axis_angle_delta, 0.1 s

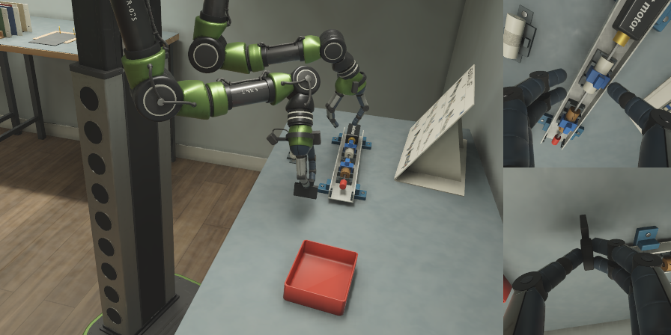R 410 57 88, 18 13 -98, -25 97 8, 6, tips 0 -11 145, 12 12 146, -12 12 146. L 389 383 130, 0 0 -100, 79 61 0, 45, tips 0 32 146, 12 -30 147, -12 -30 147. Base. Camera 773 -929 671, -41 78 -47, 87 49 5

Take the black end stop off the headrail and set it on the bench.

right position: -0.2 -0.2 -2.2; rotation: 0.29 0.96 -0.02 0.3; gripper: 0.0; thumb: 0.0 2.2 -1.2; index: 0.0 -1.7 -0.8; middle: 0.0 -1.7 -0.8
left position: 0.0 0.0 0.0; rotation: -0.99 0.04 -0.14 0.1; gripper: 4.5; thumb: 0.0 0.0 0.0; index: 0.0 0.0 0.0; middle: 0.0 0.0 0.0
base: 0.0 0.0 0.0
